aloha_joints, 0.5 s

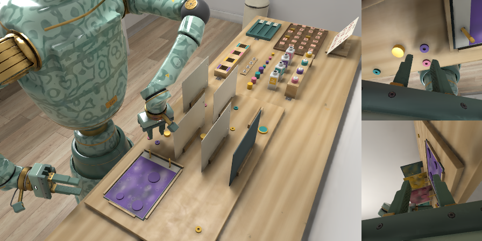R joints -51 19 24 125 140 -39 -7, 280 -318 83, 89 42 -17, -15 -9 -98, 40. L joints 102 1 -121 98 124 -77 81, 346 -7 61, -18 11 -98, -50 -86 0, 33. Torso joints 324. Base. Camera 820 -576 813, -39 61 -69, 86 52 -3
[1.777, 0.010, -2.106, 1.702, 2.170, -1.338, 1.419, 0.30, -0.893, 0.325, 0.425, 2.184, 2.440, -0.675, -0.122, 0.37, 0.324, 0.000, 0.000, 0.000]

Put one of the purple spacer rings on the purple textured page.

[1.728, -0.007, -2.123, 1.652, 2.137, -1.324, 1.399, 0.30, -0.892, 0.323, 0.423, 2.184, 2.439, -0.676, -0.123, 0.37, 0.324, 0.000, 0.000, 0.000]
